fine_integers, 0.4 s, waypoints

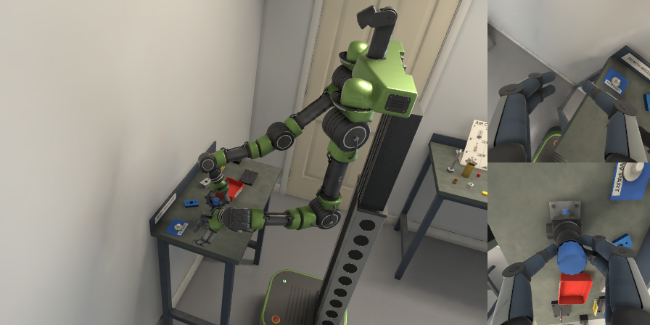R 544 109 971, 8 0 -100, 100 1 8, 29, tips 0 -23 144, 12 23 146, -12 22 146. L 529 385 1043, 61 22 -77, 46 -88 11, 40, tips 0 29 145, 12 -28 147, -12 -28 147. Base. Camera 173 1297 2094, 18 -80 -57, -96 -27 9
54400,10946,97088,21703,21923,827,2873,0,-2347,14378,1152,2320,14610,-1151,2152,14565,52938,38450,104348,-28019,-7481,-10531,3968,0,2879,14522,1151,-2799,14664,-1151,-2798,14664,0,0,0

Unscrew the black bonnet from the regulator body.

54603,10950,97189,8794,29864,1067,1392,0,834,12831,1151,-379,13515,-1152,-331,13573,52973,38522,104303,-28068,-7290,-10497,3946,0,2902,14526,1152,-2766,14617,-1151,-2766,14617,-22,16,1
